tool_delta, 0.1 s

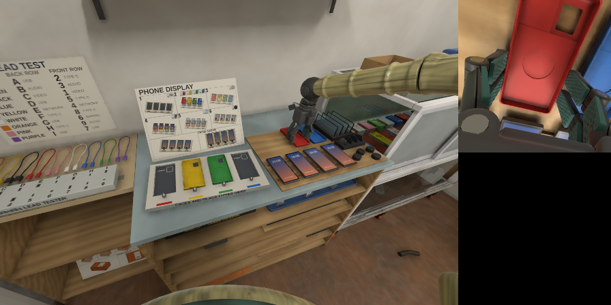R 326 507 712, 0 100 0, 95 0 32, 75. Base. Camera 1392, 0 65 76, 100 0 0

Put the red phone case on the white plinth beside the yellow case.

R497472473500500500494 B500500500
